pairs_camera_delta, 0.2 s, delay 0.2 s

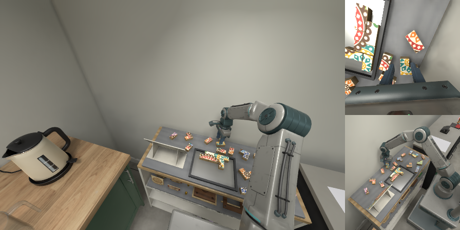R 323 168 862, -1 79 61, -8 -61 79, 41. Base. Camera 1555, 0 -78 -62

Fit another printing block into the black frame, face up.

position x=+7 y=+4 z=+11 rotation rx=+1.1 ry=+3.8 rz=+2.0 | base forward=+0 left=+0 turn_left=+0.0
